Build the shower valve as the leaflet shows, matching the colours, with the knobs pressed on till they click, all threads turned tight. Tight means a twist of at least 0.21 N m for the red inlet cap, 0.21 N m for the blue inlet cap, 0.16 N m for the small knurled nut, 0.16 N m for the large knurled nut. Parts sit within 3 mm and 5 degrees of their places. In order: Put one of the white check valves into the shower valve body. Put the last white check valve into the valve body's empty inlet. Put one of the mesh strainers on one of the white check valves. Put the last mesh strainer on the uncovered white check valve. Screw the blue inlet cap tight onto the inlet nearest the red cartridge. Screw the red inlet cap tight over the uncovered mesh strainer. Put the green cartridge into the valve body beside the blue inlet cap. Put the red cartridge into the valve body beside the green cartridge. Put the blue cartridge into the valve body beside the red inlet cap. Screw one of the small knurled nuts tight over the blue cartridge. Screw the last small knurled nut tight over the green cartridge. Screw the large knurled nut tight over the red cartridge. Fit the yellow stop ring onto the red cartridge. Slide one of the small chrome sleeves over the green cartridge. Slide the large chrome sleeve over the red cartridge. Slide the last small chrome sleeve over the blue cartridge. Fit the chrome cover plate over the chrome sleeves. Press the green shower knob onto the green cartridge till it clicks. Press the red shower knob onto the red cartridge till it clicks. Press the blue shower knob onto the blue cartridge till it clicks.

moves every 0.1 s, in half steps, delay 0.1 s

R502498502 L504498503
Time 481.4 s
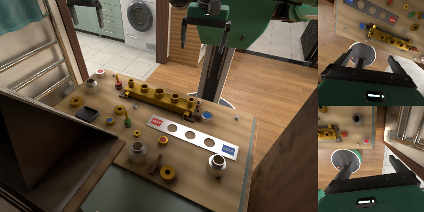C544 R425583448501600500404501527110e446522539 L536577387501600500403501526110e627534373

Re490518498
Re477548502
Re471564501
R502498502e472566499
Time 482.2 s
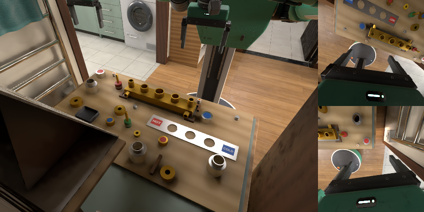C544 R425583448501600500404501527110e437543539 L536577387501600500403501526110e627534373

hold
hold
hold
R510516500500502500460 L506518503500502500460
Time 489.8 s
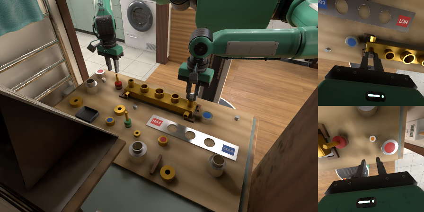C544 R446634439501600499410501544031e432555529 L533623378501600498410502543026e625559369

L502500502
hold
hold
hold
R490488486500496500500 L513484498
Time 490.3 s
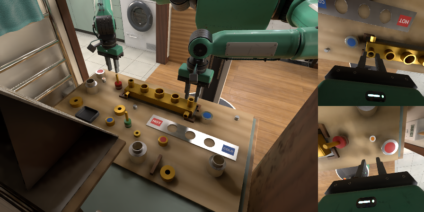C544 R446634439501600499410501544031e432555529 L533623378501600498410502543026e624559369

R477480470500490502500 L529474495500500500505
R467484456500484502500 L559484488
R462494451500482502500 L586502482
R470500460500486502500 L605520478502500500500
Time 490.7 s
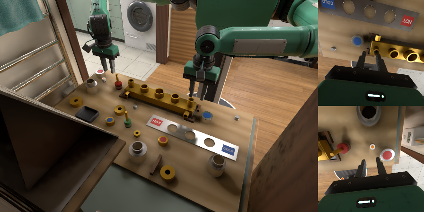C544 R439631431500600499406501535031e429564523 L542620376501600498410502543031e637557367

R482502477500492502500 L614534477e606512496
R493500493500496502500 L609538480
R498498500 L596534482
L578530485
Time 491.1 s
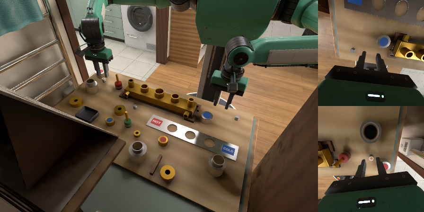C544 R436632427500600499405500530031e429568520 L565628371501600498410501543031e660561367

L559524490
L540514493
L525508496
L514504498
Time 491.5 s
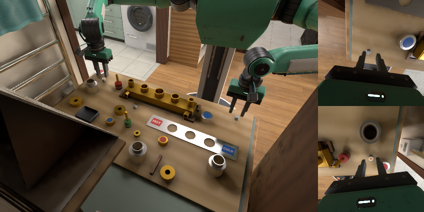C544 R435632426500600499405500530031e429568520 L577632368501600499410501543031e669563368

L506500501502500500500
hold
hold
R504512503
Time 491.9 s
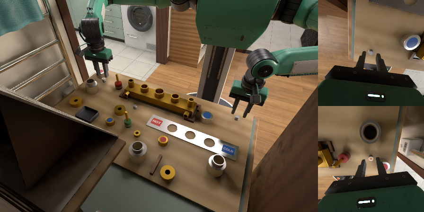C544 R435632426500600499405500530031e429568520 L578633368501600500410501543031e669563369

R504526501
R502524500
R500516500
R502508502
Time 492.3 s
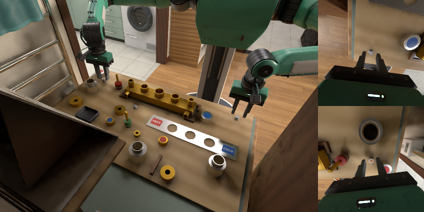C544 R436637426500600499405500530031e429570520 L578633368501600500410501543031e669563369

hold
hold
R502498500500500500477
hold
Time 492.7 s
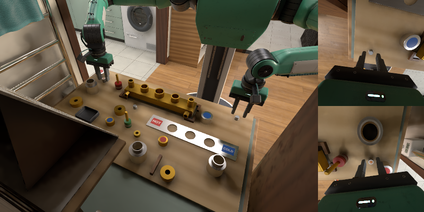C544 R436638426500600499405500530031e429570520 L578633368501600500410501543031e669563369

hold
hold
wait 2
R506478499
R515456496
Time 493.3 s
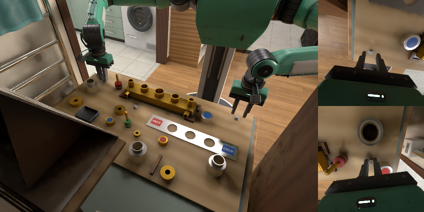C544 R436638426500600499405500530015e429570520 L578633368501600500410501543031e669563369

R535432486
R555418473
R571418464e494546438
R580434461500500500500
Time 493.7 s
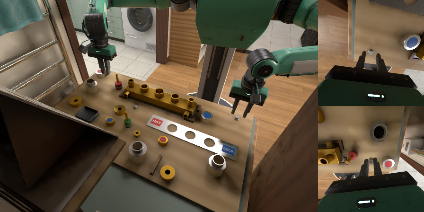C544 R445622421500600499405500530015e428575512 L578633368501600500410501543031e669563369

R587464456
R589494457498500500500
R578510461
R564514469e509528439
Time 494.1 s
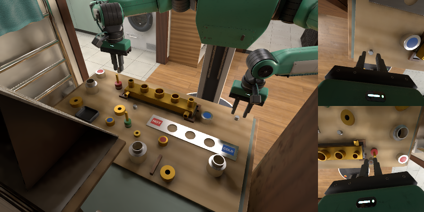C544 R463616412499600498405500530015e429587494 L578633368501600500410501543031e669563368

R546510480498500502500e505508458
R528504489e502500478
hold
R504500501
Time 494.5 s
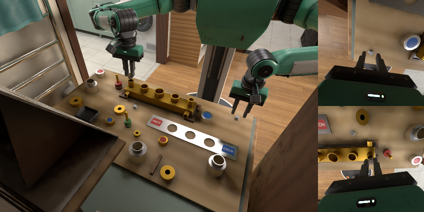C544 R471618407498600497405499530015e430587489 L578633368501600500410501543031e669563368

hold
hold
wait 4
R502502500
R502508498502500498500
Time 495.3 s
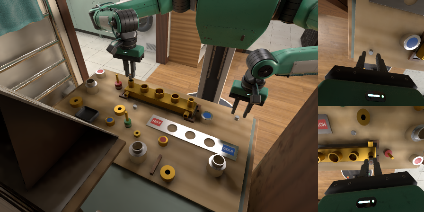C544 R471619407499600497404499530015e430587489 L578633368501600500410501543031e669563369

R502510498
R502508500
R502506502
R502504502
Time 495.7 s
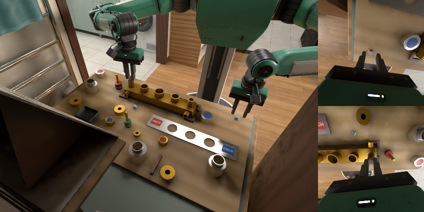C544 R471621407499600498404500530015e430588489 L578633368501600500410501543031e669563368

hold
R502500500
hold
hold
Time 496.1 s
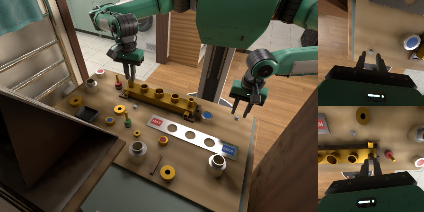C544 R471622407499600498404500530015e430588489 L578633368501600500410501543031e669563369

R502504502
R502510502500500500511
hold
hold
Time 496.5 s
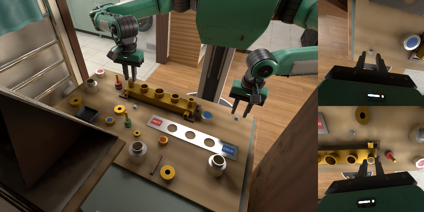C544 R471624407499600498404500530026e430589489 L578633368501600500410501543031e669563369

hold
R504498501
hold
hold
hold
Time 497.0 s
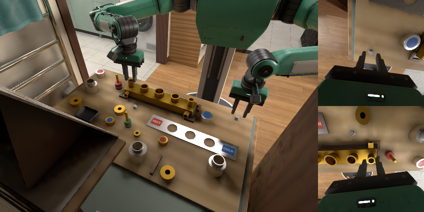C544 R472624407499600498404500530026e430589489 L578633368501600500410501543031e669563369

R503486494500502500500
R505476481500504500505
R512484455500506500500e510500443
R518502432502508500500e515504425
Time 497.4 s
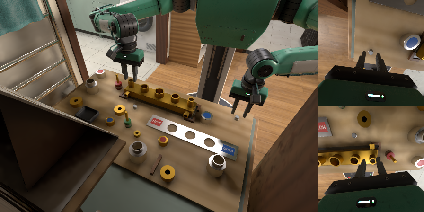C544 R473621401500600499405500532031e431589483 L578633368501600500410501543031e669563369

R519526424502510500500
R518546430500510500500
R514548444500510498500
R511538457500508498500
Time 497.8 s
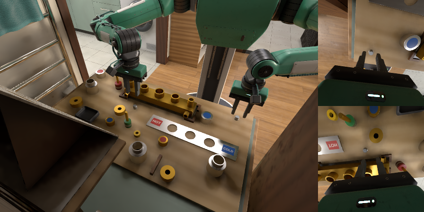C544 R476629386500600501408500539031e436594468 L578633368501600500410501543031e669563368

R509526473498506500500
R504516487498504502500
R503506494
R502500498500502500500
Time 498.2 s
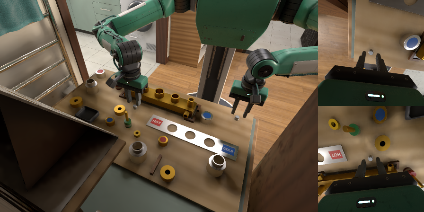C544 R477634382500600500409500542031e438597465 L578633368501600500410501543031e669563369

hold
hold
hold
R502508502
R504518503
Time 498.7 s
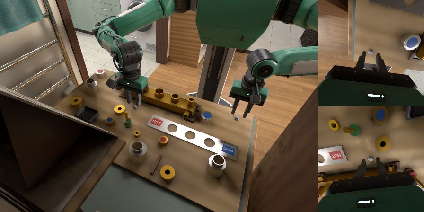C544 R477634381500600500410500543031e438597465 L578633368501600500410501543031e669563369

R502518502
R502512500
R502506500
hold
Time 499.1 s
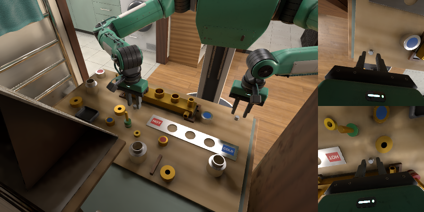C544 R477638381500600500410500543031e438598466 L578633368501600500410501543031e669563369

hold
R502498502502500500477
hold
hold
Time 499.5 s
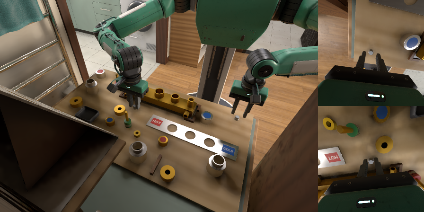C544 R477638381500600501410500543015e438598465 L578633368501600500410501543031e669563369

hold
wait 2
R501482506
R500462514
R494440535
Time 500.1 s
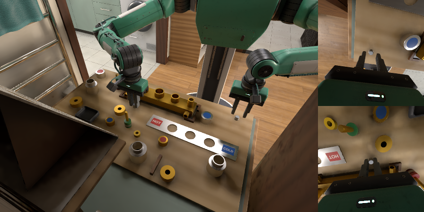C544 R477634383500600501410500543015e438597466 L578633368501600500410501543031e669563368

R490428557498500500500e470452542
R486430571e466438553
R485440577500500500500e471452562
R486462571
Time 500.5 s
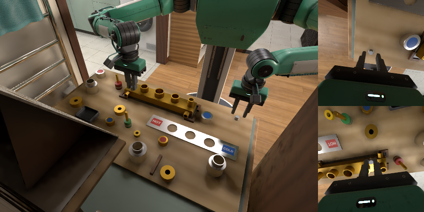C544 R474620397500600499410500543015e431586478 L578633368501600500410501543031e669563369

R490486559500500500500
R493500541
R496502526
R500500512
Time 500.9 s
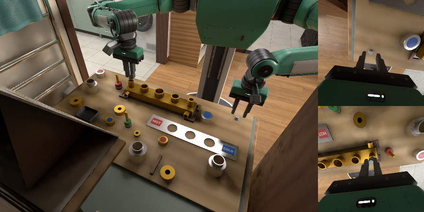C544 R471618406500600499410500543015e429583488 L578633368501600500410501543031e669563369

hold
hold
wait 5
R502504500
R502510500
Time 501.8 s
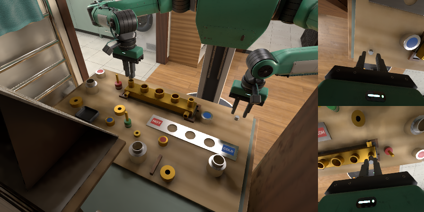C544 R471619407500600499410500543015e429583488 L578633368501600500410501543031e669563368

R502510502
R502506502
R502506500
R502506500
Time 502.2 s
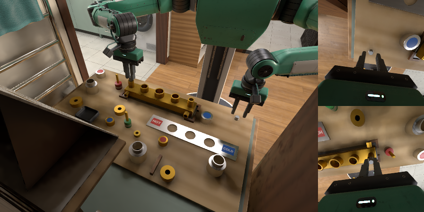C544 R471621407500600499410500543015e429584489 L578633368501600500410501543031e669563369

hold
hold
hold
R502504502
R502510500500500502511
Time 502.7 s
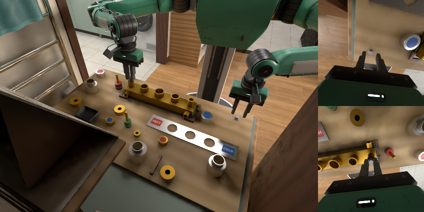C544 R471622407500600499410500543015e429584489 L578633368501600500410501543031e669563369

hold
R504500503
hold
hold
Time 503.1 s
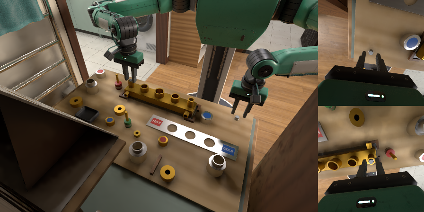C544 R471624407499600499410500543026e429584489 L578633368501600500410501543031e669563369

hold
R499484494 L502510500
R496472485500494500522 L502520502
R490476464500472500500 L502520502
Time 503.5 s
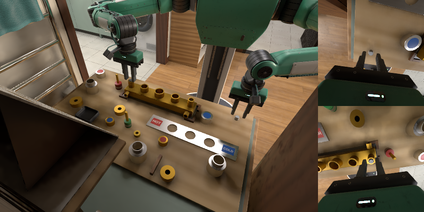C544 R471621405499600499409500541032e429584487 L578635368501600500410501543031e669564368

R480488440500446500500 L502514500498500500477
R474504418500422500500
R470520405500404500500 L502502500
R468530401498396502500e523510427
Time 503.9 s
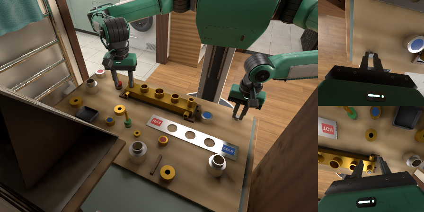C544 R465622388501600500401501486048e432587474 L578637368501600499410502543015e669565368

R468534401498394502500e525502427
R471532412498396502500
R475530425497396504500
R478524439497394504500
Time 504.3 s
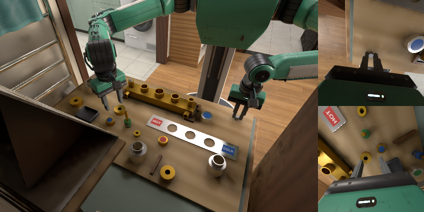C544 R458630368501600501442501418048e438588459 L578637368501600499410501543015e669565368

R484518453498400502500
R489510468498420502500
R495506483498444502500
R499500494498472502500
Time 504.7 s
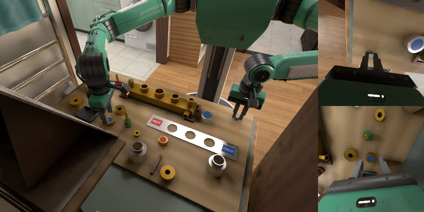C544 R455633361501600501500501400048e441587453 L578637368501600499410501543015e669565368

R500498498498492502500
R502498500
hold
L500498502
L495482503
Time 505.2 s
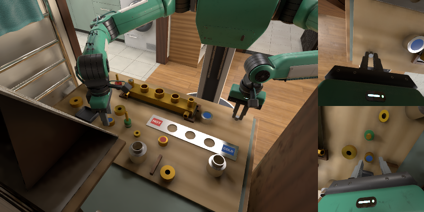C544 R455633360501600500504500400048e441587453 L578637368501600499410501543015e669565368

L483464505
L453452512
L422448519e421474488
L401448523e398470490
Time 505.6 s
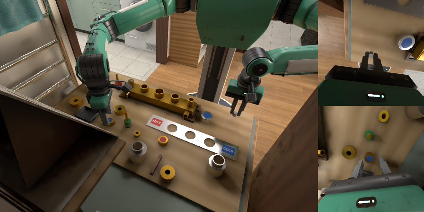C544 R455633360501600500504500400048e441587453 L570629370501600499410501543015e659560367

L390448526
L394454526
L407462522498500502500
L422478519
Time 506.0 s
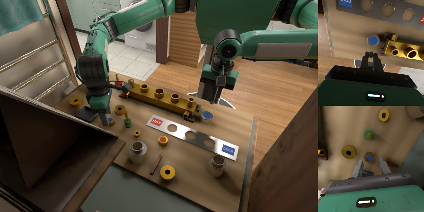C544 R455633360501600500504500400048e441587453 L546619375502600499410502543015e635555367

L438492516
L458498511
L477502506
L491502503
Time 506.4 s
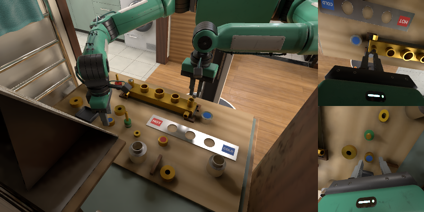C544 R455633360501600500504500400048e441587453 L533617378501600498410502543015e625556369

hold
L502498502
hold
hold
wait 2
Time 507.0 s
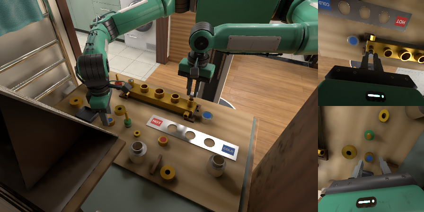C544 R455633360501600500504500400048e441587453 L533618378501600498410502543015e624556369

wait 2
L504504501
L504510501
L502510502500500502500
L502508502
L502506502
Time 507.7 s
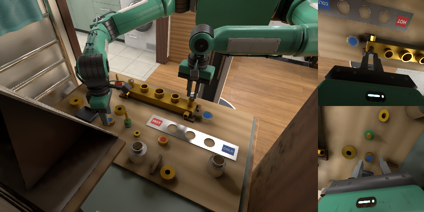C544 R455633360501600500504500400048e441587453 L533620378500600498410501543015e625557369

L502506502
hold
hold
hold
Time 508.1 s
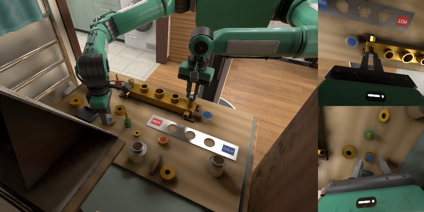C544 R455633360501600500504500400048e441587453 L533621378500600498410501543015e625558369

L504504501
L502510500500500500511
L502508500
hold
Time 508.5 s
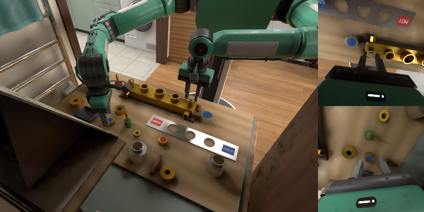C544 R455633360501600500504500400048e441587453 L533623378500600498410501543026e625559369

hold
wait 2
R505510507 L504480501
R508522512 L504464499
R507524509 L504464499502500500500
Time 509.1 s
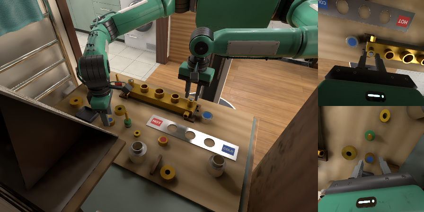C544 R456636361501600500504500400048e440589454 L533619377500600498410501543026e625557369

R504518503 L503474496504498499500
R502510500 L503486496
hold
hold
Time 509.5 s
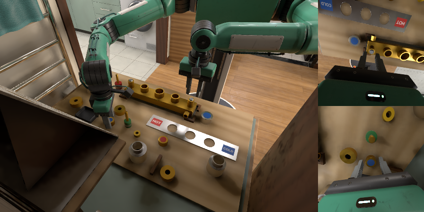C544 R456639361501600500504500400048e441590454 L533616377501600500409501542026e625555369

R504496503500500500472
hold
R502498502e501494494
hold
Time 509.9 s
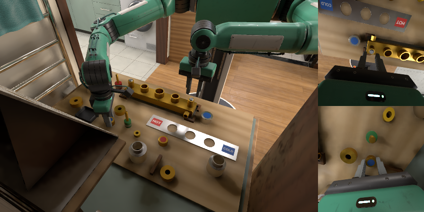C544 R456639361501600500504500400032e440589455 L533616377501600500409501542026e625555369

hold
hold
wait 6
R503480507
R507460517500496500500
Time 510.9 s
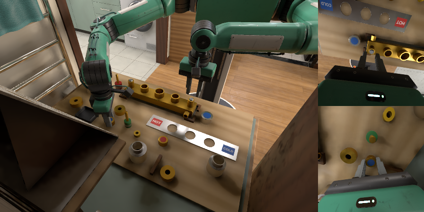C544 R456637362501600500504500400032e440588455 L533616377501600500409501542026e625555369

R518446548500472500500 L504498503
R531444578500446500500
R537446604500422502500
R541450615502404502500
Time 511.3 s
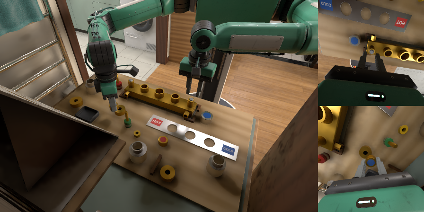C544 R461626377500600499541499409032e434584467 L533616377501600500409501542026e625555369

R541456613502396500500
R539464604502394500500e477472571
R531478589502394500500
R526492572502398500500
